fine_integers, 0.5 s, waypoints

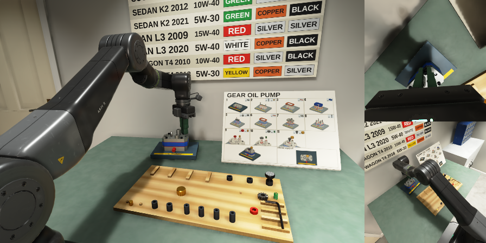R 797 -80 95, 0 1 -100, -62 -78 -1, 9. Base. Camera -94 -308 410, 93 25 -28, 24 -97 -5
79679,-8044,9495,-29594,10346,7,866,0,0,0

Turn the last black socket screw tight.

78897,-8350,9499,-18650,25356,25,0,-6,-4,-1
